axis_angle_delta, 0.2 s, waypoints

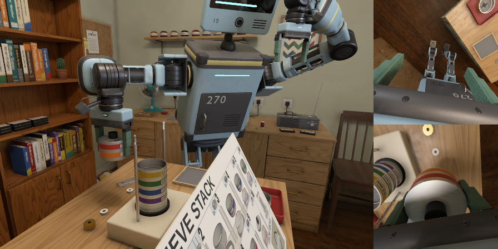R 413 -512 185, 0 0 -100, -63 -77 0, 80. L 339 135 456, 0 0 -100, 0 -100 0, 110. Base. Camera 1064 -498 421, -92 29 -25, 30 95 2

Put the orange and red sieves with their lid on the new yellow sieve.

right position: 3.1 3.2 3.0; rotation: 0.71 -0.70 0.03 0.4; gripper: 6.8
left position: 0.0 0.1 0.1; rotation: -0.61 -0.72 -0.33 0.1
base: 0.0 0.0 0.0
